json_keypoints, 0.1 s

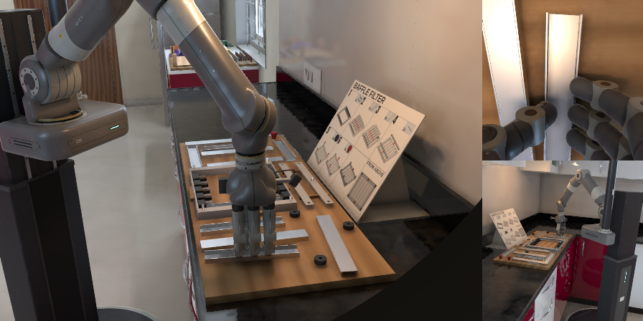R 660 -40 52, 0 0 -100, 58 -82 0, 10, tips 0 -18 177, 30 16 178, 0 15 179, -30 16 178. Base. Camera 1110 -828 586, -48 80 -36, 86 50 -3
{"arm": {"points": [659.4, -39.7, 172.3, 651.0, -27.5, 52.3, 668.3, -52.1, 52.3], "thumb": [0.0, -17.9, 176.6], "index": [30.3, 15.7, 178.4], "middle": [0.0, 15.5, 178.9], "ring": [-30.3, 15.7, 178.3]}, "base": [0.0, 0.0, 0.000]}

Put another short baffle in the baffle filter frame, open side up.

{"arm": {"points": [659.5, -39.6, 174.0, 653.9, -31.6, 54.0, 665.4, -48.0, 54.0], "thumb": [0.0, -6.7, 171.6], "index": [30.3, 9.7, 175.8], "middle": [0.0, 8.6, 176.1], "ring": [-30.3, 10.7, 175.8]}, "base": [0.1, 0.0, 0.000]}
